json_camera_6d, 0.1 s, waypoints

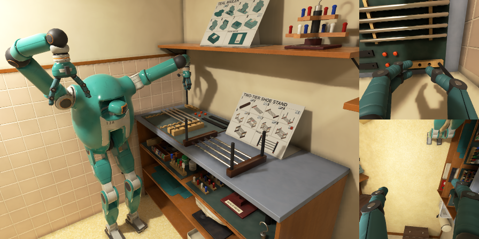R -456 -91 946, 4 93 35, 73 -27 63, 126, tips 0 -75 146, 12 74 147, -12 74 147. L 58 -263 1896, 3 94 34, -42 -30 85, 26, tips 0 22 146, 12 -21 147, -12 -21 146. Base. Camera 1485, -4 -93 -36
{"right": {"position": [-0.456, -0.091, 0.946], "rotation": [-0.682, -0.230, 0.694, 0.730, -0.270, 0.628], "gripper": 0.126, "thumb": [0.000, -0.075, 0.146], "index": [0.012, 0.074, 0.147], "middle": [-0.012, 0.074, 0.147]}, "left": {"position": [0.058, -0.263, 1.896], "rotation": [-0.905, 0.171, -0.390, -0.425, -0.298, 0.855], "gripper": 0.026, "thumb": [0.000, 0.022, 0.146], "index": [0.012, -0.021, 0.147], "middle": [-0.012, -0.021, 0.146]}, "base": [0.000, 0.000, 0.000]}

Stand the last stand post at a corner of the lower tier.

{"right": {"position": [-0.457, -0.091, 0.945], "rotation": [-0.675, -0.236, 0.699, 0.737, -0.269, 0.620], "gripper": 0.126, "thumb": [0.000, -0.075, 0.146], "index": [0.012, 0.074, 0.147], "middle": [-0.012, 0.074, 0.147]}, "left": {"position": [0.061, -0.296, 1.985], "rotation": [-0.877, 0.201, -0.437, -0.479, -0.288, 0.829], "gripper": 0.027, "thumb": [0.000, 0.022, 0.145], "index": [0.012, -0.022, 0.147], "middle": [-0.012, -0.022, 0.146]}, "base": [0.000, 0.000, 0.001]}
